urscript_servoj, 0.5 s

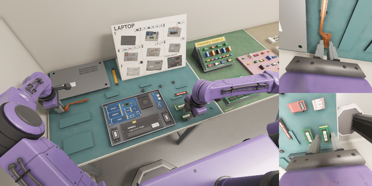R joints 95 62 77 139 -65 -99 17, 335 -174 37, 0 0 -100, -100 -1 0, 37. L joints 128 26 1 74 -5 -61 99, 571 427 29, 0 1 -100, -100 -1 0, 16. Torso joints 722. Base. Camera 123 174 712, 50 -19 -84, -33 -95 2
servoj([1.6573, 1.0898, 1.3414, 2.4282, -1.1313, -1.7304, 0.2891]) # right
rq_move(154) # right
servoj([2.2297, 0.4625, 0.0099, 1.2994, -0.0850, -1.0631, 1.7342]) # left
rq_move(211) # left
set_torso([0.722])
set_base([0.000, 0.000, 0.0000])

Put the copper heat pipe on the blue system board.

servoj([2.2136, 0.4598, 0.0102, 1.2977, -0.0882, -1.0446, 1.7305]) # left
set_base([0.000, 0.000, -0.0001])
